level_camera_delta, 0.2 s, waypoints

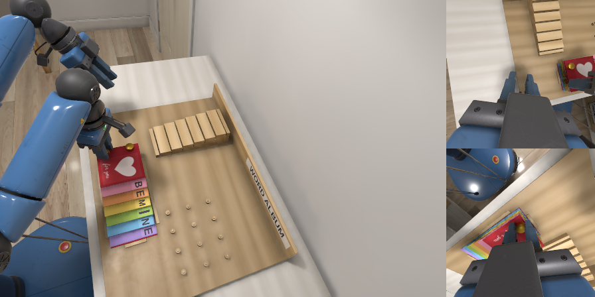R -227 621 388, 0 100 0, 10 0 99, 21. L -244 548 577, 57 82 0, 0 0 -100, 24. Base. Camera 692, 12 82 56, 99 -14 0

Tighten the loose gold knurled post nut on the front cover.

R500501500500608500479 L500500500 B500500500
